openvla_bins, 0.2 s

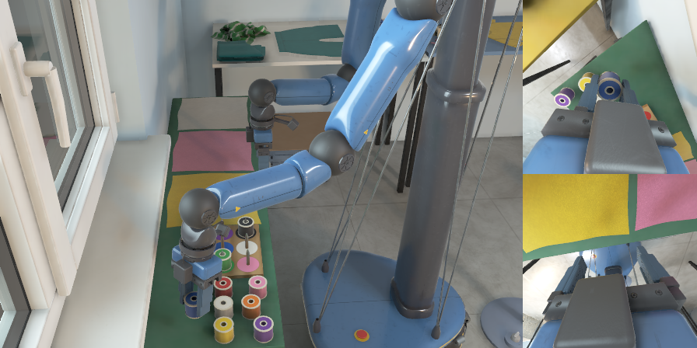R 3 -34 1618, 0 83 55, -7 -55 83, 94. L -135 262 1127, -9 89 45, -75 -36 56, 40. Base. Camera 1682, 0 -83 -55

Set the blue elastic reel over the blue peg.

128 128 128 128 128 128 255 132 110 145 128 128 128 102 128 128 128
